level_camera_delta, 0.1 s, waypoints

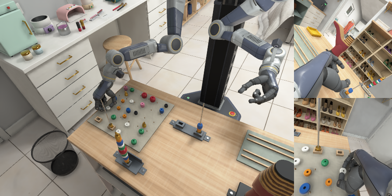R -242 636 576, 14 96 -23, -85 0 -53, 7, tips 18 30 107, 18 61 108, 6 44 67, -10 40 59, -21 39 54. L 301 480 456, -93 18 -32, -32 0 95, 21, tips 15 -21 125, 15 -72 125, 6 -44 74, -10 -40 66, -22 -39 60. Base. Camera 652, -7 71 70, 100 9 0

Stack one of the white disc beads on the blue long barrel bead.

R522449492499501499493t499503498i501495498m500500498r500500499l500501499 L501500500500500500501t500500500i500500500m500500498l501500500 B500500500
